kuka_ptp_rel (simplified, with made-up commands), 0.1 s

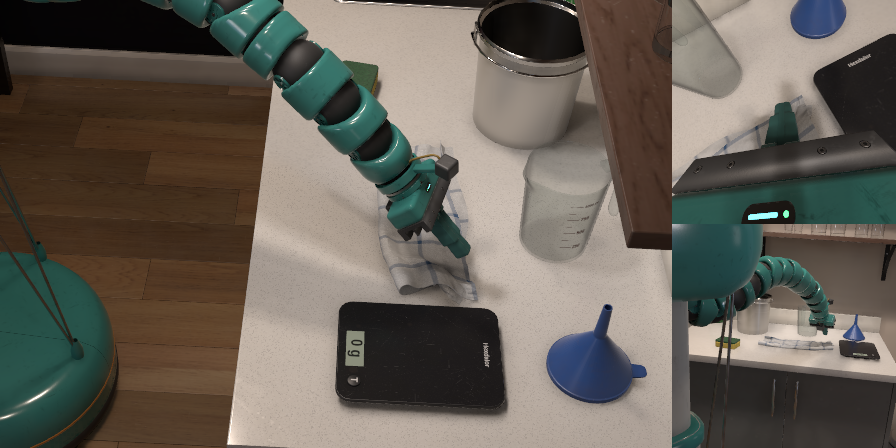R joints 88 38 -9 -12 30 -8 149, 347 -976 975, 32 -61 -73, -87 -48 2, 0. Torso joints 662. Camera -555 -1633 2078, 51 51 -70, 73 -68 4

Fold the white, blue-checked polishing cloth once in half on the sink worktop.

PTP_REL {A1 1.84, A2 -0.95, A3 -0.52, A4 1.25, A5 1.03, A6 -0.72, A7 -2.29}
GRIP(17.0)
